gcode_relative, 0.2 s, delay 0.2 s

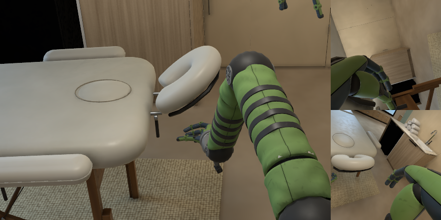R 613 -381 1021, 0 0 -100, 100 0 0, 118, tips 15 -28 141, 23 110 144, 6 110 144. L 809 -61 622, 91 25 -33, -29 95 -7, 26, tips 15 -21 147, 23 -62 144, 6 -62 143. Camera -295 747 1483, 73 -49 -48, -59 -80 -8

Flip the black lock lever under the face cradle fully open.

T2 G91 G1 X1.6 Y-0.7 Z-0.1 A0.6 B-0.7 C0.3 S25.5
